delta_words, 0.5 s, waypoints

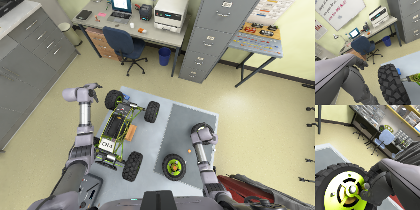R 420 911 67, -1 100 -1, 98 1 -19, 26, tips 15 26 124, 22 66 125, 5 67 125, -12 41 60, -27 39 55. L -439 700 361, 0 100 0, 4 0 -100, 96, tips 15 12 123, 26 -105 124, 5 -106 125, -16 -106 122, -40 -102 103. Base. Camera 1773, 0 93 36, 100 0 0

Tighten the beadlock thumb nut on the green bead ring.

R left 1 up 1 near 2 tipaway 1 ccw 65 close 1t500500500i500500500m500499500r500499506l500499505 L right 0 B500500500
